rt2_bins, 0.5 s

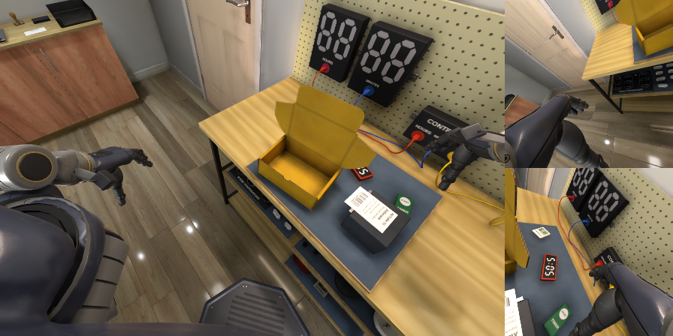R 499 -340 202, 0 0 -100, 100 0 0, 96, tips 15 -12 123, 21 106 124, 4 106 125, -13 107 122, -28 104 102. L 303 378 152, 0 0 -100, -100 0 0, 96, tips 15 12 123, 21 -106 124, 4 -106 125, -13 -107 122, -28 -104 102. Base. Head 14 54. Camera 103 18 605, 56 14 -81, 25 -97 0

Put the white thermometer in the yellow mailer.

0 128 128 128 128 128 128 0 128 128 128 128 128 128 128 128 128 128 128 128 128 128 128 128 128 128 128 128 128 0 128 128 128 128 128 128 128 128 128 128 128 128 128 128 128 103 64 184 128 128
